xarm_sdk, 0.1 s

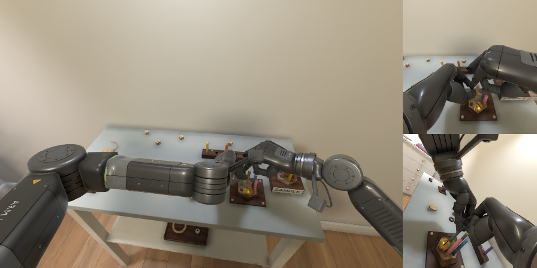R 516 -64 104, 25 52 -82, 34 74 57, 0, tips 21 44 80, 17 47 124, 6 44 74, -9 33 67, -22 38 60. L 517 -57 77, 21 -55 -81, -95 -29 -5, 0, tips 15 -35 125, 16 -54 126, 6 -43 68, -10 -41 60, -21 -40 55. Base. Head 8 31. Camera 158 12 525, 76 12 -64, 14 -99 -2
right.set_servo_cartesian([516.1, -64.0, 103.6, 145.0, 0.4, 154.9])
right.set_gripper_position(0)
right.move_thumb(21.1, 44.1, 80.2)
right.move_index(17.4, 46.6, 124.1)
right.move_middle(6.0, 43.7, 74.1)
right.move_ring(-9.2, 33.1, 67.2)
right.move_little(-22.3, 38.4, 59.8)
left.set_servo_cartesian([516.6, -57.1, 77.4, -176.3, -36.0, -75.1])
left.set_gripper_position(0)
left.move_thumb(15.5, -35.1, 124.5)
left.move_index(16.4, -54.2, 126.2)
left.move_middle(6.3, -43.4, 68.1)
left.move_ring(-9.8, -41.0, 60.2)
left.move_little(-21.2, -40.1, 54.7)
base.move(0.0, 0.0, 0.0)
head.move(7.9, 31.5)

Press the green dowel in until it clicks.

right.set_servo_cartesian([516.1, -64.1, 101.0, 144.9, 0.5, 154.9])
right.move_thumb(21.2, 44.1, 80.7)
right.move_index(17.7, 46.6, 124.5)
right.move_middle(6.0, 43.7, 74.8)
right.move_ring(-9.8, 32.7, 67.0)
right.move_little(-22.3, 38.4, 59.7)
left.set_servo_cartesian([516.7, -57.0, 75.9, -176.3, -36.0, -75.1])
left.move_thumb(15.9, -41.3, 123.3)
left.move_index(17.3, -48.0, 124.5)
left.move_middle(6.3, -43.4, 68.4)
left.move_ring(-9.9, -40.7, 60.2)
left.move_little(-20.7, -39.4, 55.1)
base.move(-0.1, 0.0, 0.0)
